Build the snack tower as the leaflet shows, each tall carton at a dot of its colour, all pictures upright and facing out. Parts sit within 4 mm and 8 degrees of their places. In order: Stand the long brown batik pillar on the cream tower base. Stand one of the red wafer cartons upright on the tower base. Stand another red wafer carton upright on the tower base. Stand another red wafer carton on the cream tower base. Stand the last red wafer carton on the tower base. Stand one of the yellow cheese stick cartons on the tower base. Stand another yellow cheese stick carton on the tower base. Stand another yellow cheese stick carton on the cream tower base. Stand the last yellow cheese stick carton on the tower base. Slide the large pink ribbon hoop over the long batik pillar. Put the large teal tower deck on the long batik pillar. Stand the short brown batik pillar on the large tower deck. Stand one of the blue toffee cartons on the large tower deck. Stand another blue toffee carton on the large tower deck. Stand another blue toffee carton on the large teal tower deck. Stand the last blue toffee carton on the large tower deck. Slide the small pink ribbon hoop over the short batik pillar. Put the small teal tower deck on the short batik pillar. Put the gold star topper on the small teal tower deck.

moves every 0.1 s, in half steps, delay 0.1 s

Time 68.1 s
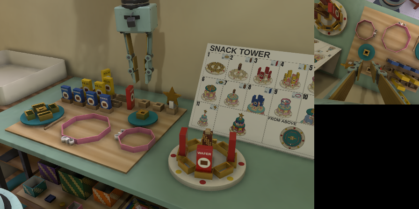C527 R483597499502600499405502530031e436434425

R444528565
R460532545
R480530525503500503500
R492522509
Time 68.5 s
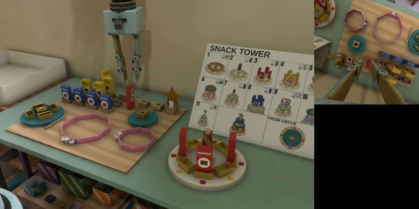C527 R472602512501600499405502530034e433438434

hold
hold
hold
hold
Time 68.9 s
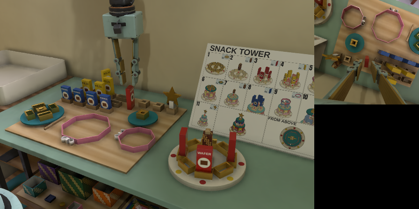C527 R471605513501600500405500530034e433439436

R500512500
R500524500500498500500
R500540500
R500546500500500500487
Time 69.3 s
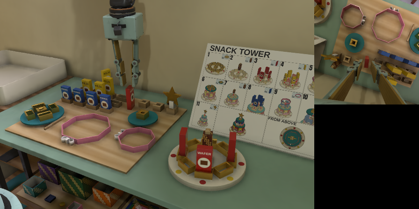C527 R471607513500600500405500530034e434440437

R500540500500500500500
R500526500
R498510499
hold
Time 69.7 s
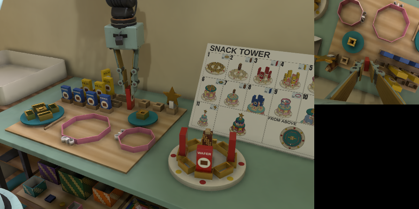C527 R471615513500600500404500529021e436443442

hold
R502498501500500500492
hold
R500500500
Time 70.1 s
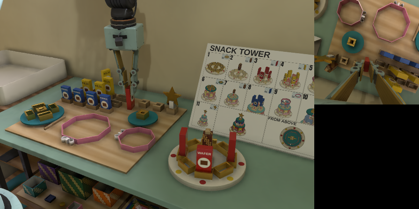C527 R471615513500600500404500529017e436443442

hold
hold
hold
R500486500
R501468498
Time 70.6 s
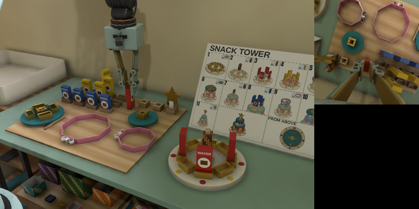C527 R471615513500600500404500529017e436443442

R510446488500492500500
R524436473500484500500
R540446458500472500500
R551466444499466502500
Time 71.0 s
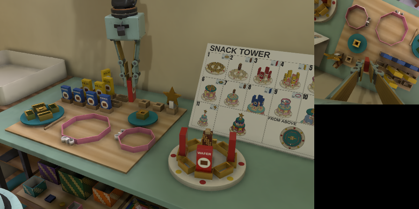C527 R474604509501600501402500522017e435438435

R556486438497462500500
R558492436497460500500
R556496438497460497500
R556498438497460497500
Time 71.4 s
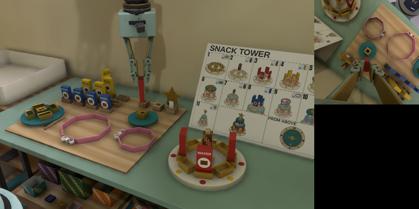C527 R485601497499600501400499494017e439435425

R556498438497462497500
R556500438497462497500
R556500438497460497500
R556500438497460497500
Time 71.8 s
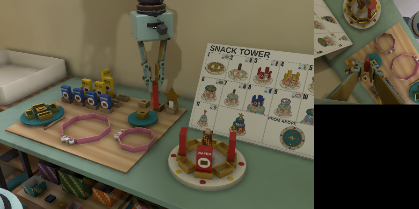C527 R497601484499600501406499466017e444433419

R558500436497460497500
R558500436497462497500
R556498438498462496500
R556498438498460496500
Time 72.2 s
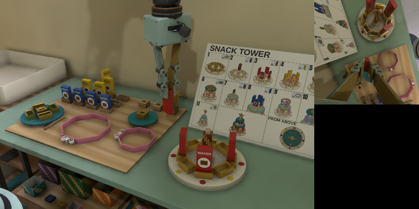C527 R508600471499600501419500441017e449433412

R556500438497460497500
R556500438497460497500
R556500438497462497500
R556500438497462497500
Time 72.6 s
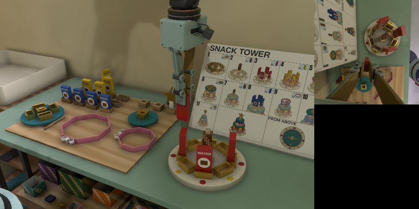C527 R520600459499600501439501421017e454432406

R556504438497462497500
R556508438497462497500
R553514442497464497500
R546522450498468499500
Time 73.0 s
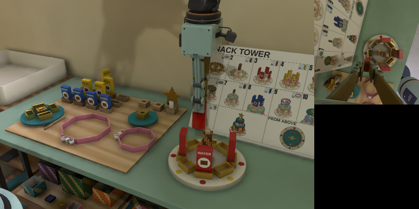C527 R531601446500600501463501407017e460433400

R528526469497480497500
R513524485497490497500
R501514498
hold
